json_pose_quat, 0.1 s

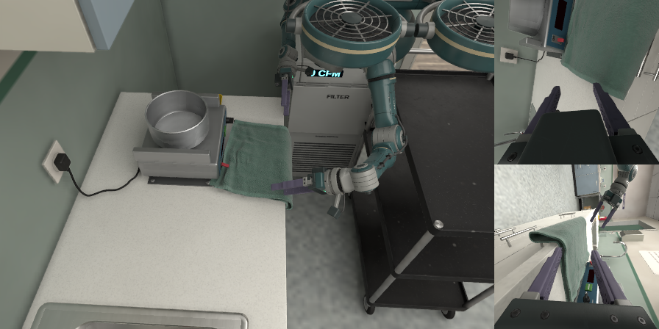R 259 167 967, 4 97 -26, 21 24 95, 51. L 273 517 983, 83 -17 -54, -56 -31 -77, 58. Camera 338 1072 1796, 4 -62 -79, -100 -5 0
{"right": {"position": [0.259, 0.167, 0.967], "rotation": [0.049, -0.096, -0.787, -0.608], "gripper": 0.051}, "left": {"position": [0.273, 0.517, 0.983], "rotation": [0.217, -0.685, 0.547, -0.429], "gripper": 0.058}}

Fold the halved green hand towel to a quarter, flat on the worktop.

{"right": {"position": [0.231, 0.173, 0.958], "rotation": [-0.029, 0.025, -0.791, -0.611], "gripper": 0.057}, "left": {"position": [0.242, 0.520, 0.981], "rotation": [0.267, -0.624, 0.602, -0.420], "gripper": 0.061}}
